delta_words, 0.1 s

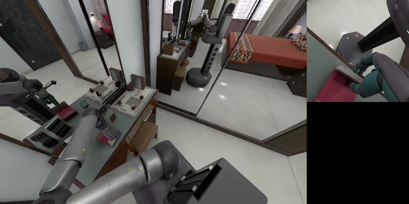R -272 664 299, -30 95 11, 89 32 -31, 25, tips 15 27 125, 24 67 125, 6 67 125, -10 40 66, -22 39 59. Base. Head -38 48. Camera 775, 0 75 67, 100 0 0

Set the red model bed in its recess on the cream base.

R down 9 tipaway 0 close 8t500505500i500495500m500496500r500500500l500500500 B500500500 E500500
